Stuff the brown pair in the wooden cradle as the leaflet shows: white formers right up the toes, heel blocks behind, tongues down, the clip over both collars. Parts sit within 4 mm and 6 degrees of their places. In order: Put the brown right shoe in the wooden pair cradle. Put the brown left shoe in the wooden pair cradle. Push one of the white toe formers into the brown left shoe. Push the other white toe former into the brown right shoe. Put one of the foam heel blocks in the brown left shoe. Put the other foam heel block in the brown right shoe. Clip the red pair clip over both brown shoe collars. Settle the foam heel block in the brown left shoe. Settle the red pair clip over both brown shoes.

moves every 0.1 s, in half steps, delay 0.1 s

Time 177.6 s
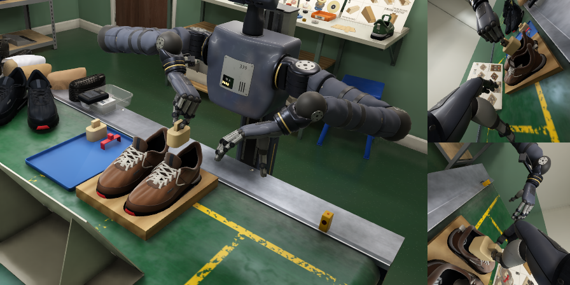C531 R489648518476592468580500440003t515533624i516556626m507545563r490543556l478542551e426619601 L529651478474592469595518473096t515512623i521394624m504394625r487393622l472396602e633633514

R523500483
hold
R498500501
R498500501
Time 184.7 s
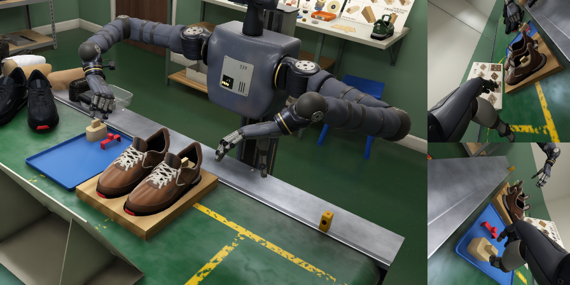C531 R415682580476591467580500440018t516524625i515570625m507544574r490540566l478539560e420635685 L529651478474592469595518473096t515512623i521394624m504394625r487393622l472396602e633633514

R497514495t500505500i500496500
Ri500496500
Rt500505500i500496500
Rt499504500i500496500
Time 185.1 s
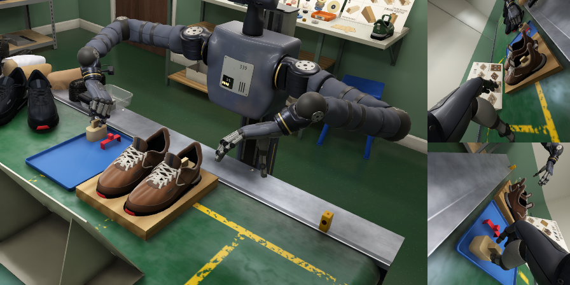C531 R414685579475591467580500440010t516530625i515566625m507544574r490540566l478539560e419635684 L529651478474592469595518473096t515512623i521394624m504394625r487393622l472396602e633633514

Rt499505500i500496500
Rt499505500i500496500
Rt500505500i500496500
Rt500505500i500495500
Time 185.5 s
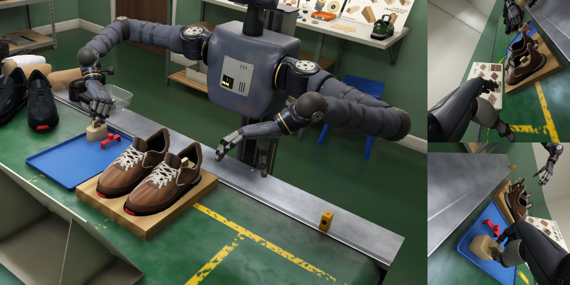C531 R414685579475591467580500440003t515535625i516561625m507544574r490540566l478539560e419635684 L529651478474592469595518473096t515512623i521394624m504394625r487393622l472396602e633633514

Rt500503499i500498499
R500494500t501507497i501494497m500500498r500500498l501501498
R500472500t501509496i501492497m500500497r500500497
R502446499l501501497
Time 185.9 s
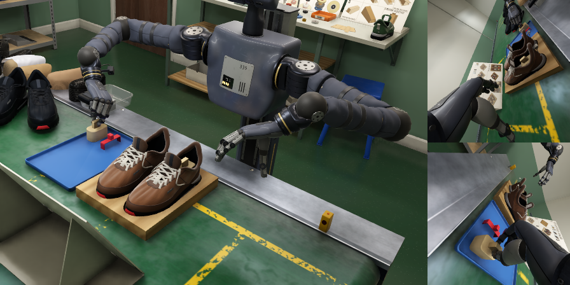C531 R414684579475591467580500440001t515536624i516560625m507544573r490540565l479539559e419635684 L529651478474592469595518473096t515512623i521394624m504394625r487393622l472396602e633633514

R511434492m500500497r500500497
R525436479m500500497r500500497l500500498
R545438462m500500497r500500497l500500498
R562440446e476490444
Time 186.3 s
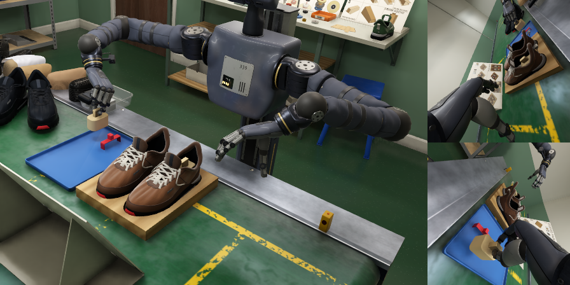C531 R418670576475591467580500440000t515537624i516560625m507544569r490540561l479540556e418634680 L529651478474592469595518473096t515512623i521394624m504394625r487393622l472396602e633633514

R571440438m500500497r500500497l500501498e472484433
R574442439e479482427
R574442439
R574444439m500500497r500501498l500501498
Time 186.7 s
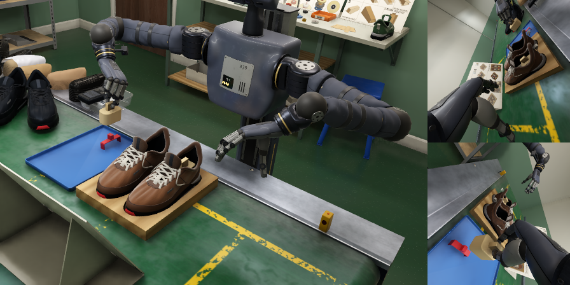C531 R433657563475591467580500440000t515537624i516560625m507544566r490540559l479541553e413630664 L529651478474592469595518473096t515512623i521394624m504394625r487393622l472396602e633633514

R575452436500498500500
R578462434
R582478433t500507498i501491497m500501498r499501499l500500499e501474406
R583492432e510474401
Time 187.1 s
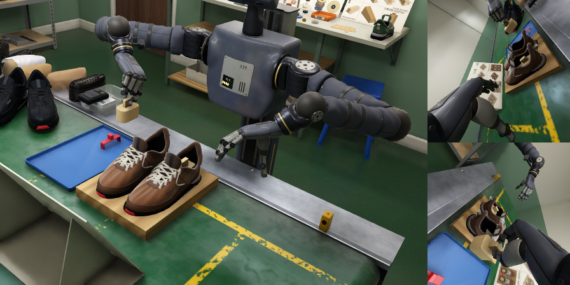C531 R450648549475591467580500441000t515537624i516560625m507544564r491541557l478542552e411625643 L529651478474592469595518473096t515512623i521394624m504394625r487393622l472396602e633633514

R584500429e515476403
R580502434t501508498i501492498r500502499
R549502460
R516500487
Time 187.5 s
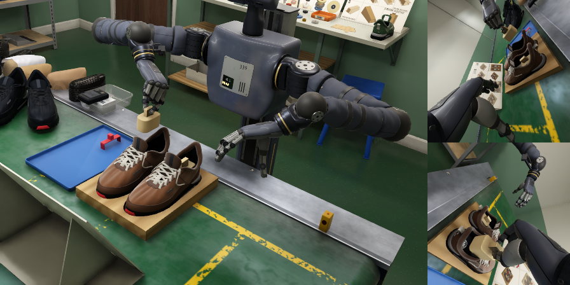C531 R467648534475591467581501441001t515536624i516560625m507545562r490543556l478542551e415621625 L529651478474592469595518473096t515512623i521394624m504394625r487393622l472396602e633633514

hold
hold
hold
hold
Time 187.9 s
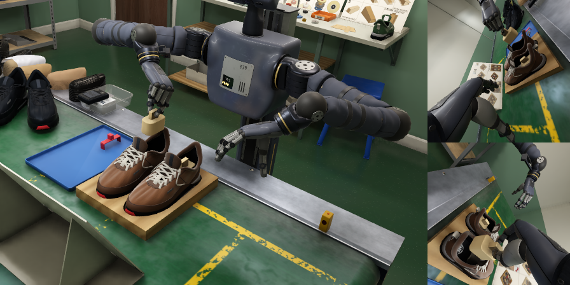C531 R467648534475591467580500441001t515537624i516560625m507545562r490543556l478542551e415621625 L529651478474591469595518473096t515512623i521394624m504394625r487393622l472396602e633633513

hold
hold
R496532502497500495500
R495564503495500491500
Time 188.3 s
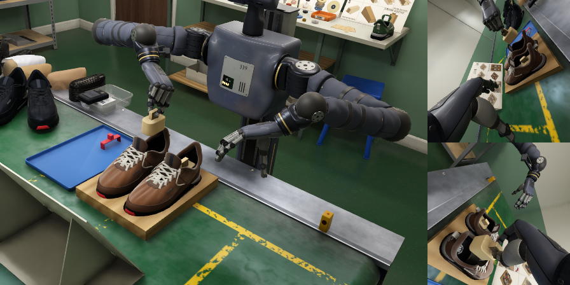C531 R467648534476591466581499441001t515537624i516560625m507545562r490543556l478542551e414623626 L529651478474592469595518473096t515512623i521394624m504394625r487393622l472396602e633633514

R493574504495500491500
R496568502496500493500
R498562501
R501556502
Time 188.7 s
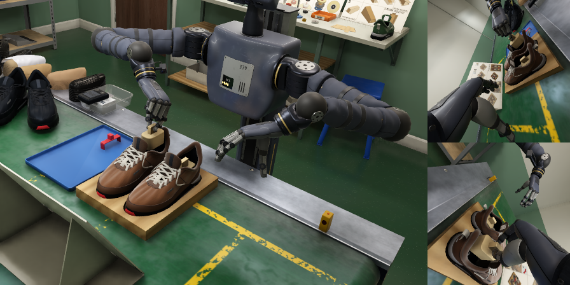C531 R467664534481591464580493441001t515537624i516560625m507545562r490543556l478542551e413633630 L529651478474592469595518473096t515512623i521394624m504394625r487393622l472396602e633633514

R500546500
R500538500e498510505
R500530500
R500522500
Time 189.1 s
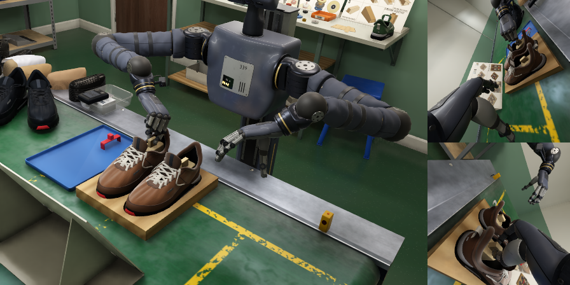C531 R467673534481591464580493441001t515537624i516560625m507545562r490543556l478542551e413636631 L529651478474592469595518473096t515512623i521394624m504394625r487393622l472396602e633633514

R500514500
hold
hold
hold
